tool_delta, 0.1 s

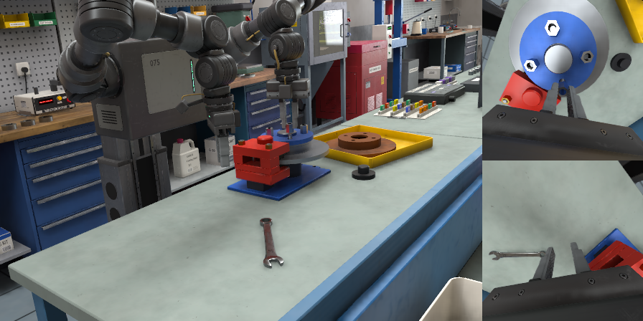R -65 318 1087, 0 100 0, -22 0 98, 32. L 113 289 1291, 0 100 0, 96 0 -29, 18. Base. Camera 459, -2 29 96, 100 7 0

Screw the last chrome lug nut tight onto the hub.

R500500500500500500500 L500500510500500500492 B500500500
